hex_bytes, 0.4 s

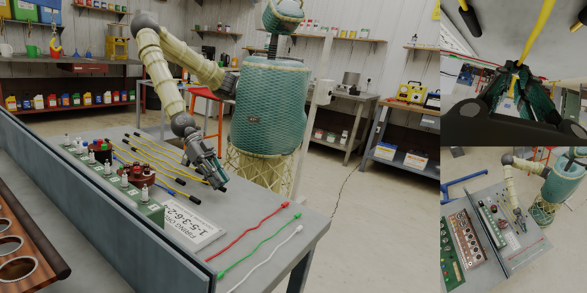R 41 403 797, 60 57 -56, 68 0 74, 13. Base. Camera 467, 4 34 94, 99 -11 0

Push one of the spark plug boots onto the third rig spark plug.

7A27DE7A175683777EFFF800800800
